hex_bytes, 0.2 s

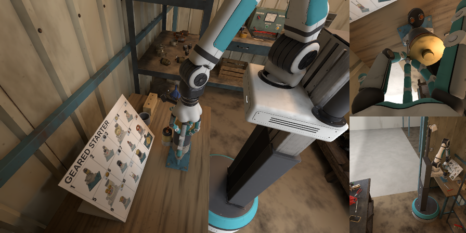R 76 477 414, 1 100 1, 99 -1 13, 19, tips 0 -18 146, 113 -37 129, 10 14 146, -11 14 147, -112 -37 130. Camera 1498, 6 70 72, 100 -8 0

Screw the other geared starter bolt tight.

800800800800800800E808008387F88307F57DF7F47F27FF8257CF7EC7ED7F97E3
